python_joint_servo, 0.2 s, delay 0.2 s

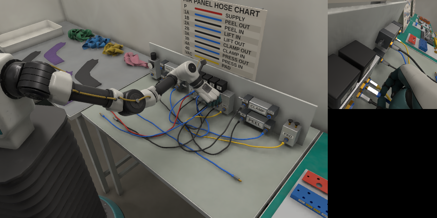R joints 35 41 48 -6 -80 100, 442 -711 77, 21 -11 -97, -46 -89 0, 0, tips 18 36 106, 19 51 108, 6 45 62, -10 43 56, -22 42 51. Torso joints 359. Base. Camera -546 -737 854, 75 21 -63, 21 -98 -7
arm.servo_j([0.618, 0.708, 0.845, -0.097, -1.393, 1.751])
arm.gripper.move(0.000)
arm.move_thumb(0.018, 0.036, 0.106)
arm.move_index(0.019, 0.051, 0.108)
arm.move_middle(0.006, 0.045, 0.062)
arm.move_ring(-0.010, 0.043, 0.056)
arm.move_little(-0.022, 0.042, 0.051)
torso.move(0.359)
base.move(0.000, 0.000, 0.000)

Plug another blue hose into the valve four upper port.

arm.servo_j([0.734, 0.684, 0.678, -0.161, -1.308, 1.728])
arm.move_thumb(0.022, 0.061, 0.089)
arm.move_index(0.025, 0.028, 0.088)
arm.move_middle(0.006, 0.045, 0.063)
arm.move_ring(-0.010, 0.044, 0.056)
arm.move_little(-0.022, 0.042, 0.050)
base.move(0.000, 0.000, -0.001)
